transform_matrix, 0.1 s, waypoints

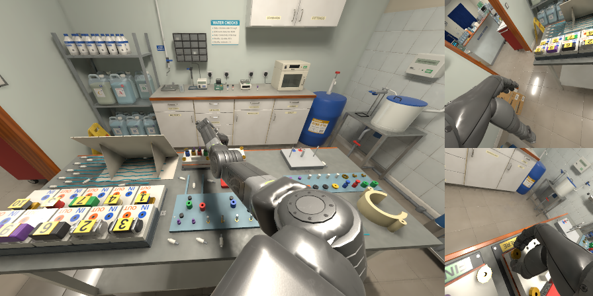R 549 -601 75, 0 0 -100, -15 -99 0, 27, tips 14 26 124, 24 67 125, 6 68 125, -10 40 60, -22 40 53. L 261 523 485, 0 0 -100, -100 0 0, 96, tips 15 12 123, 21 -106 124, 4 -106 125, -13 -107 122, -28 -104 102. Base. Head -48 38. Camera 49 -64 640, 53 -59 -61, -75 -67 0
right matrix: 0.988 -0.154 0.000 0.549 -0.154 -0.988 -0.003 -0.601 0.000 0.003 -1.000 0.075; gripper: 0.027; thumb: 0.014 0.026 0.124; index: 0.024 0.067 0.125; middle: 0.006 0.068 0.125; ring: -0.010 0.040 0.060; little: -0.022 0.040 0.053
left matrix: 0.002 -1.000 -0.005 0.261 -1.000 -0.002 -0.002 0.523 0.002 0.005 -1.000 0.485; gripper: 0.096; thumb: 0.015 0.012 0.123; index: 0.021 -0.106 0.124; middle: 0.004 -0.106 0.125; ring: -0.013 -0.107 0.122; little: -0.028 -0.104 0.102
base: 0.000 0.000 0.000
head: -0.841 0.655

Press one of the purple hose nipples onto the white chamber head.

right matrix: 0.989 -0.149 -0.001 0.549 -0.149 -0.989 -0.002 -0.601 -0.001 0.003 -1.000 0.074; gripper: 0.028; thumb: 0.014 0.025 0.124; index: 0.024 0.068 0.126; middle: 0.006 0.069 0.126; ring: -0.010 0.040 0.062; little: -0.021 0.040 0.057
left matrix: 0.001 -1.000 -0.001 0.261 -1.000 -0.001 -0.001 0.524 0.001 0.001 -1.000 0.485
base: 0.000 0.000 0.001
head: -0.836 0.653
